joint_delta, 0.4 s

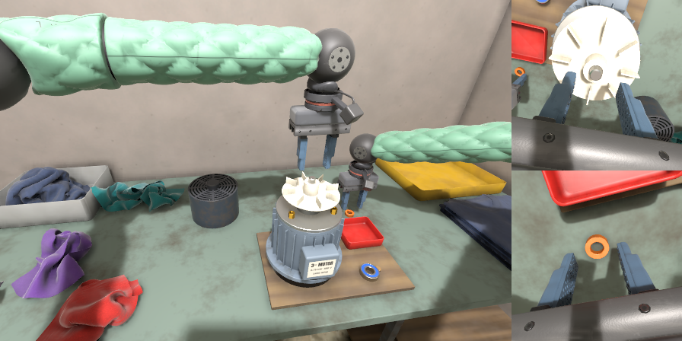R joints -46 106 29 109 95 -70 40, 655 -578 45, 0 0 -100, 22 98 0, 46. L joints 111 -2 -89 96 111 -88 86, 543 -325 311, 0 0 -100, 22 98 0, 46. Torso joints 624. Camera 146 -41 568, 81 -31 -50, -36 -93 0

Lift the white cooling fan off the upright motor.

L493499495504493506503500
